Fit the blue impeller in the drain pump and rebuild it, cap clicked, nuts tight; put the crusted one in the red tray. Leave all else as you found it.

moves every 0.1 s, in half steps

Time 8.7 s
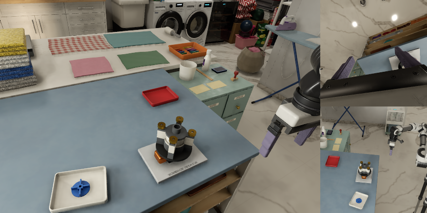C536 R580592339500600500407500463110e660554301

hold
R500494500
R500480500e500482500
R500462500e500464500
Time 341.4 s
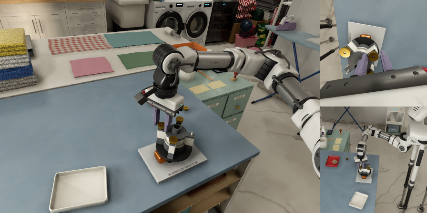C536 R507612376500600501416500554033e592568406

R500500500500388500500e502492499
R500500500498396501500e504488499
R500500500500432500500
R500500500500472500500
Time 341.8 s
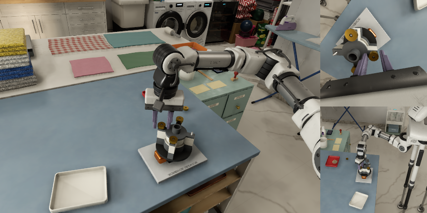C536 R507612376500600500400500497033e592567406

hold
R500500500500500500467
hold
hold
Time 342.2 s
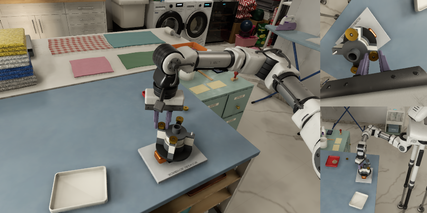C536 R507612376500600500400500496023e592567406

hold
R500500500500508500500
R500500500500546500500
R500500500500588500500
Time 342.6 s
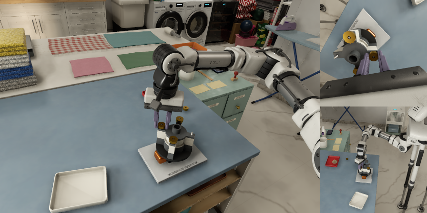C536 R507612376500600500401500517023e592566406

R500500500500612500500
R500500500500616500500
R500500500500616500500
R500500500500616500500
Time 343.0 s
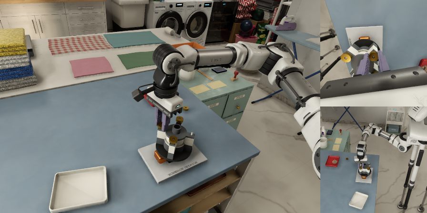C536 R507612376500600500444500583023e593562405

R500500500500616500500
R500500500500616500500
R500500500499618498500
R500500500501618498500
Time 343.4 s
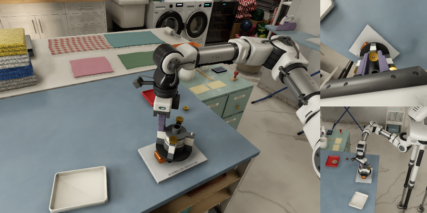C536 R507613376500600500523500597023e594556404

R500500500501616498500
R500500500502616499500
R501500502502616499500
R501500502502616499500
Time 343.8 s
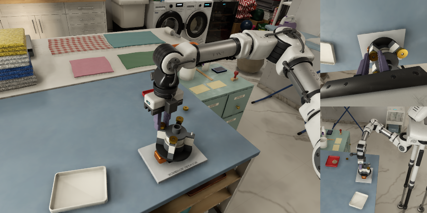C536 R507613376500600500587500550023e594550402

R501500502502616499500e500480494
R500500500501614498500e499506502
R500500500499600498500
R500500500499584498500
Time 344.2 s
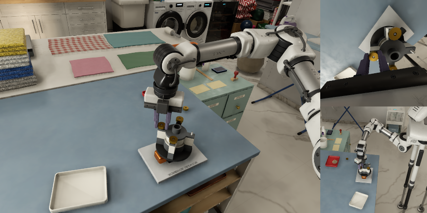C536 R507613376500600499599500485023e594548402

R501500502502576499500
R501500502501574498500
R501500502499572498500e500482494
R501500502500568500500
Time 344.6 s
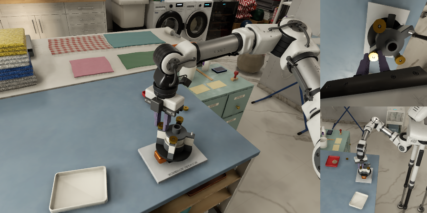C536 R507613376500600500575500434023e594543400

R501500502500546500500
R500500500500522500500
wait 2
R500500500500504500513
hold
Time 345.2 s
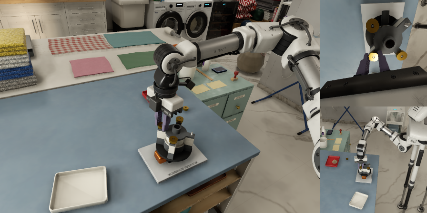C536 R507613376500600500565500424023e594542400

hold
hold
hold
hold
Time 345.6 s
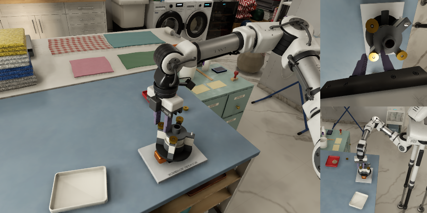C536 R507613376500600500565500424036e594542400

hold
hold
R500482500
R502466506500494500504e507504502
